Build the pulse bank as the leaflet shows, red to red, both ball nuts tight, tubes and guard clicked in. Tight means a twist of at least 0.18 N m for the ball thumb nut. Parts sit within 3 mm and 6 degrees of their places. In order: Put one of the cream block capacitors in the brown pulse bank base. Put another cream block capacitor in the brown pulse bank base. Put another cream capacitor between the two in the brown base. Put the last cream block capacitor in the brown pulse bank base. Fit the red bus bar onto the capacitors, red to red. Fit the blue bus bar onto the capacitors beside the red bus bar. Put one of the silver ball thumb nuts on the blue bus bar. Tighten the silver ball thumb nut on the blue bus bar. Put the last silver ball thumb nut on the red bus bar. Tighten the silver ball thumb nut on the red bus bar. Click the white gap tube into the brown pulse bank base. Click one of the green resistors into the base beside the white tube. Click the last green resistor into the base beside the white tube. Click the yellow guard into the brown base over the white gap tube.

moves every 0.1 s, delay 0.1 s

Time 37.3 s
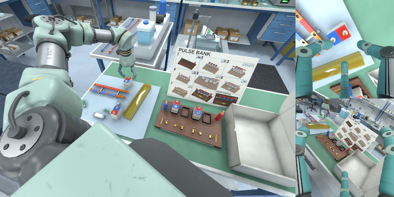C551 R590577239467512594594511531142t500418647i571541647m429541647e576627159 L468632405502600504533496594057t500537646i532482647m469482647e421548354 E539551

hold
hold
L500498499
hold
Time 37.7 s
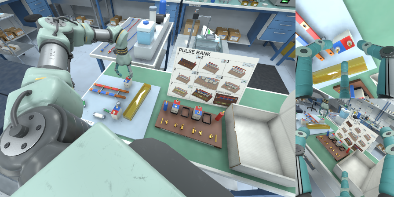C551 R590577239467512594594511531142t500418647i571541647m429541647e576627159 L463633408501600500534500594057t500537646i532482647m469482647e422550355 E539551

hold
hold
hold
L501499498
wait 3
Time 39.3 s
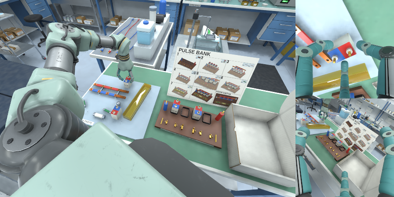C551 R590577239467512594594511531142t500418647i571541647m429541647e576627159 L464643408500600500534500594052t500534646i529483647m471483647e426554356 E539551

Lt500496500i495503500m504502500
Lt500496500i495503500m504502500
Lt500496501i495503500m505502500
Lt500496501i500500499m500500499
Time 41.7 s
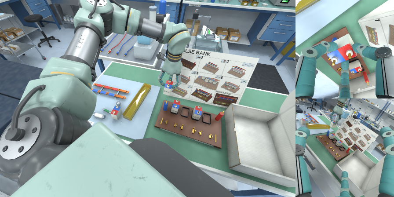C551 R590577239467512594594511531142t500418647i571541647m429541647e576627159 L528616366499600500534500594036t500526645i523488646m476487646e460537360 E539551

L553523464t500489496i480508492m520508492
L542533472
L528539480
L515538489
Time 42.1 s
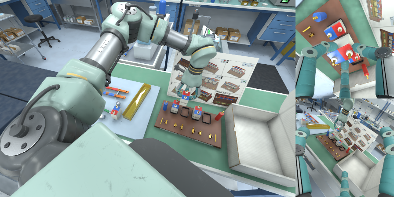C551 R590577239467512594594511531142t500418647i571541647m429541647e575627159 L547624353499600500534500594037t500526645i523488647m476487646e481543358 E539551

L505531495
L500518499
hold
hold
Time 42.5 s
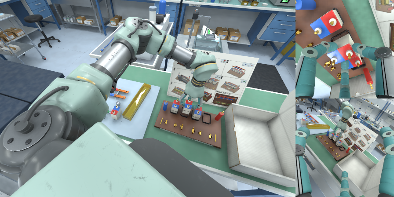C551 R590577239467512594594511531142t500418647i571541647m429541647e575627159 L551636350499600500534500594037t500526645i523487647m476487646e486551357 E539551

L499498499
hold
hold
L498500500498500500500
L497502500497500501500
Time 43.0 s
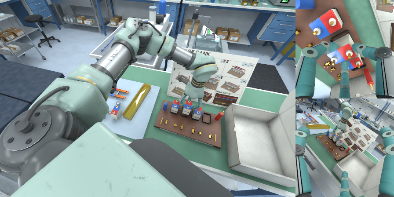C551 R590577239467512594594511531142t500418647i571541647m429541647e575627159 L552637350500600500534500594037t500526645i523487647m476487646e486551357 E539551

L497504500497500501500
L498505500i479508490m521508491
L498505500
L498505499
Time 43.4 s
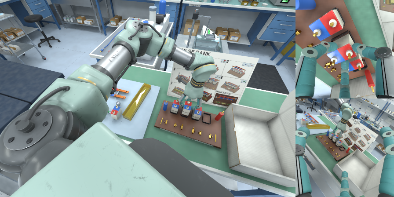C551 R590577239467512594594511531142t500418647i571541647m429541647e575627159 L551638350498600497534503594036t500526645i523487647m476487646e487553357 E539551

L498504499
L499504500
L499504500
L499505500
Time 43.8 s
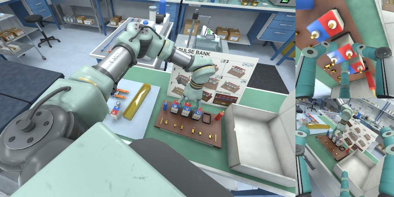C551 R590577239467512594594511531142t500418647i571541647m429541647e575627159 L551641350498600497534503594036t500525645i522487647m476486646e487555357 E539551

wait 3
L498500499t500493498i486505495m514505495
Lt500498499i497501499m503501499
L498499499t500501500i501500500m499500500
Lt500502500i502499500m498499500
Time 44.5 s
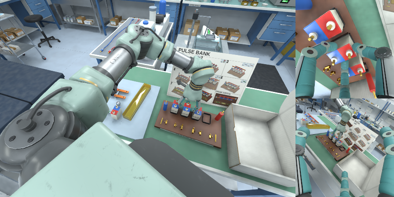C551 R590577239467512594594511531142t500418647i571541647m429541647e575627159 L551642350499600497534503594038t500526645i523487647m475486647e487556357 E539551

Lt500502500
L499499500m499499500
hold
hold
Lt500499500
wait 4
L498498500
hold
hold
L498499500
hold
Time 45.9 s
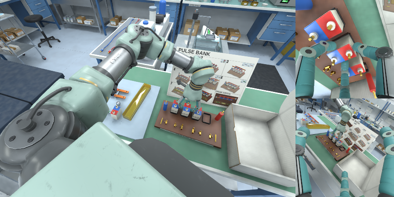C551 R590577239467512594594511531142t500418647i571541647m429541647e575627159 L551642350498600497534503594042t500527645i525486647m473485647e487556357 E539551

hold
L498488500
L496476501500499500500t500503500i503498500m498498500
L489464504501496499500t500507501i507496500m495497500
L477462508502493497500t500508501i506496500
L458468513505488495500
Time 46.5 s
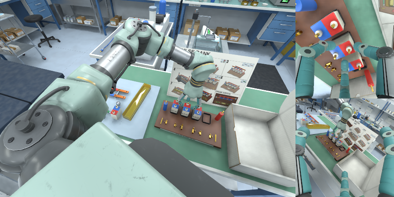C551 R590577239467512594594511531142t500418647i571541647m429541647e575627159 L550636351499600497532503595047t500530646i528485647m471484647e484551357 E539551

L440477516508484493500e430482511
L428487514510480492500e421488507
L424493510510478491500t500501500
L423498504509476492500
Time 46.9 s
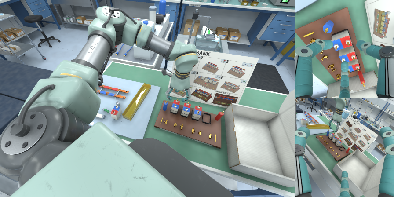C551 R590577239467512594594511532142t500418647i571541647m429541647e575627159 L532626356506600507514492599056t500536646i531482647m468482647e462544361 E539551

L423500499507474494500
L424502494504473497500
L425504490500473499500
L426505487495474501500e435510475
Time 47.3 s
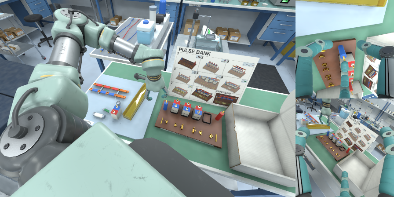C551 R590577239467512594594511531142t500418647i571541647m429541647e576627159 L505626358511598519482483597057t500536646i531482647m468482647e433546358 E539551

Re498498500 L427505484491475503500e437509471
L428506481488476503500e439511465
L430506480488478503500
L436508479489482503500
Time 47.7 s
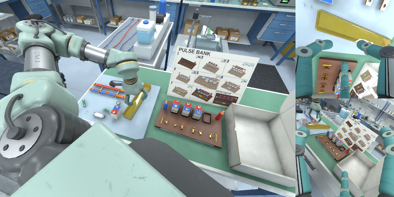C551 R590577239467512594594511531142t500418647i571541647m429541647e576627159 L478628353504599513453491588057t500536646i531482647m468482647e408550348 E539551

L445507480491486502500
L458506483494490501500
L469506488496493501500
L482504493498496501500
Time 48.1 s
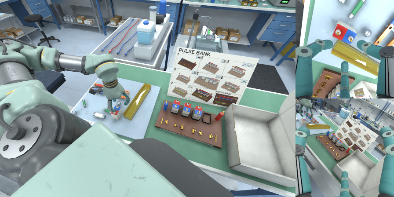C551 R590577240467512594594511531142t500418647i571541647m429541647e576627159 L457632346500600501436499577057t500536646i531482647m468482647e390556333 E539551

hold
hold
hold
hold
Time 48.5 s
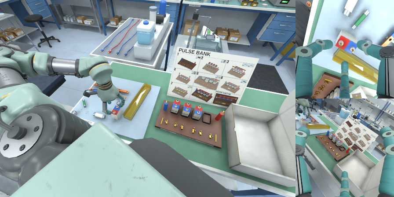C551 R590577240467512594594511531142t500418647i571541647m429541647e576627159 L453633344500600499433500575057t500536646i531482647m468482647e386558329 E539551

hold
hold
L500498498
L501498498
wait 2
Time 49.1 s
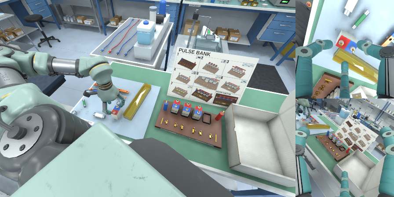C551 R590577240467512594594511531142t500418647i571541647m429541647e576627159 L453633344499600499434500575057t500536646i531482647m468482647e387558329 E539551

L500499499
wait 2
L499506499
L499513500501500499500
L499520500
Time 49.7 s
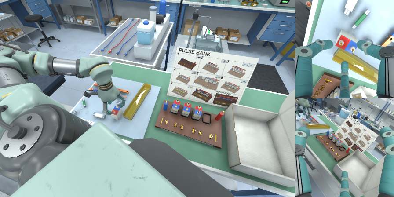C551 R590577240467512594594511531142t500418647i571541647m429541647e576627159 L453634344499600499434500575057t500536646i531482647m468482647e387558329 E539551

L500521500501501499500
L500519499
L500515499t500496500i496502500m504502500
L500510499t500495500i495503500
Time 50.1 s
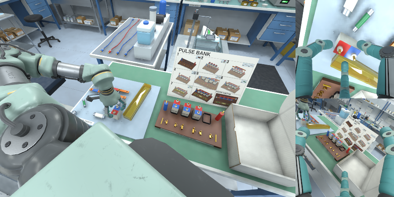C551 R590577240467512594594511531142t500418647i571541647m429541647e576627159 L453642344500600500434500575057t500536646i531482647m468482647e388558331 E539551

L500506499i495503500m505503500
Lt500495500i495503500m505503500
Lt500495500i495503500m505503500
Li495503500m505503500
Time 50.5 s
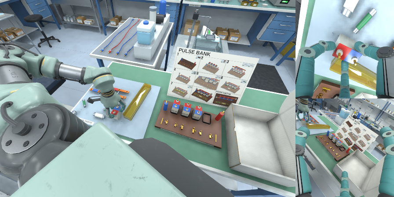C551 R590577240467512594594511531142t500418647i571541647m429541647e576627159 L453644344500600500434500575044t500530646i526485647m474485647e389558332 E539551

Lt500495500i499500500m501500500
Lt500497499i495503498m505503498
Lt500492497i488507495m512507495
Lt500487494i481511491m518511491
L500497499t500486494m518511491
L500488499500501500500
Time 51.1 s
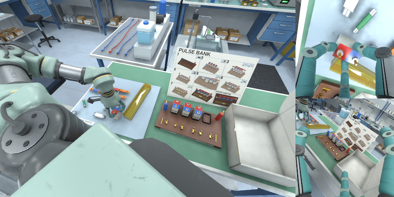C551 R590577240467512594594511531142t500418647i571541647m429541647e576627159 L453644344500600500434500575037t500527646i522487646m476486646e389558332 E539551

L502476499500503500500
L511465498500510500500
L522457498500517500500
L537454498500525500500
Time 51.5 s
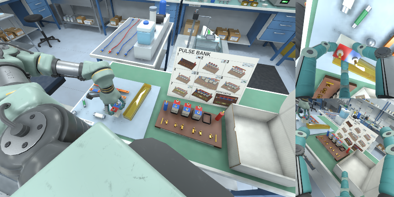C551 R590577240467512594594511531142t500418647i571541647m429541647e576627159 L455636344501600500440500580037t500526646i522487646m477486646e388557331 E539551

L549455498500530501500
L557459497500535501500
L559464497500537500500
L557470497500537500500
